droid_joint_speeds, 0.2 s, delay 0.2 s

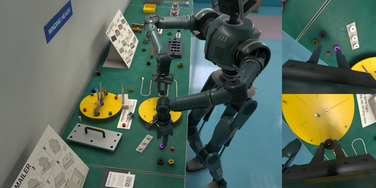R joints 91 24 -106 108 -93 75 -142, 388 -49 114, -1 0 -100, 73 -69 -1, 29. L joints 95 42 -114 74 -81 72 -147, 551 297 109, 0 1 -100, 5 -100 -1, 45. Torso joints 423. Base. Camera 1008 1190 1135, -29 -74 -60, -93 37 0

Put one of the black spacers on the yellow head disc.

[0.00, 0.00, 0.00, 0.00, 0.00, 0.00, 0.00, 1.00, -0.20, -0.08, 0.00, -0.18, -0.02, -0.15, -0.05, 0.59, 0.000, 0.000, 0.000, 0.00]
